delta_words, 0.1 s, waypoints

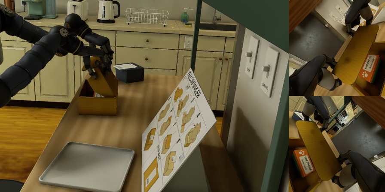R -151 393 1259, 33 94 1, 80 -29 53, 30, tips 14 25 124, 24 70 126, 6 69 125, -10 40 66, -22 39 59. L -159 392 1457, 32 95 2, -84 28 46, 25, tips 14 -28 124, 24 -68 125, 6 -67 125, -10 -40 64, -21 -39 58. Base. Camera 1425, 2 35 94, 100 -5 0

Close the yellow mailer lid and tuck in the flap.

R left 27 down 42 near 1 tipaway 1 tipright 18 close 1t502501500i500499500m500499500r500500500l500500500 L left 27 down 43 near 2 tipaway 1 tipright 18 close 3t501499500i500504499m500500500r500500496l501499497 B500500500
